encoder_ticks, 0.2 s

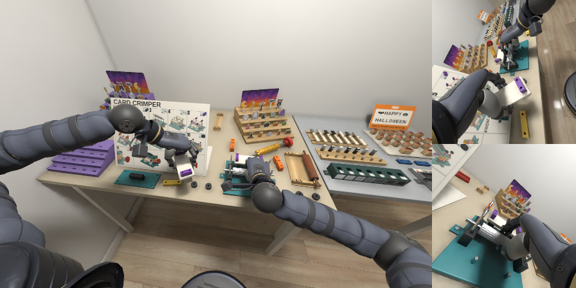R joints 51 27 -75 124 -2 -89 74, 508 -20 51, 41 6 -91, 90 10 42, 22, tips 15 28 124, 24 65 125, 7 65 125, -10 43 56, -22 42 51. L joints 88 76 -82 129 94 -58 -1, 421 212 137, 0 0 -100, -59 80 0, 44, tips 15 -17 124, 23 -77 126, 7 -77 125, -10 -43 56, -22 -42 51. Torso joints 654. Base. Camera 132 21 522, 72 18 -67, 25 -97 0
2626,2360,1194,3461,2023,1037,2891,22,15,28,124,24,65,125,7,65,125,-10,43,56,-22,42,51,3054,2911,1110,3512,3120,1390,2040,44,15,-17,124,23,-77,126,7,-77,125,-10,-43,56,-22,-42,51,654,0,0,2048

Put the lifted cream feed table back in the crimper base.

2624,2360,1193,3460,2022,1038,2891,9,15,27,124,23,66,125,7,66,125,-10,42,57,-21,42,51,3055,2911,1110,3512,3120,1389,2040,30,17,-40,119,22,-64,124,6,-65,122,-10,-43,56,-21,-42,51,654,0,0,2048
